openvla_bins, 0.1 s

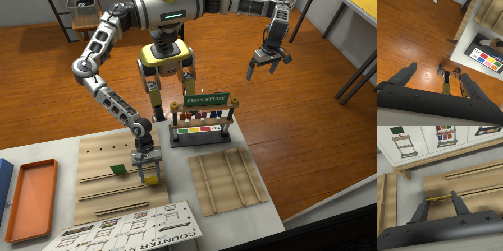R -149 206 846, 11 95 30, -98 16 -14, 51. L 315 -227 947, -3 56 82, -92 30 -24, 110. Base. Camera 898, 3 -56 -83

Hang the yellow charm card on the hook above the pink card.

128 126 124 128 128 128 105 128 128 128 128 128 128 255 128 128 128
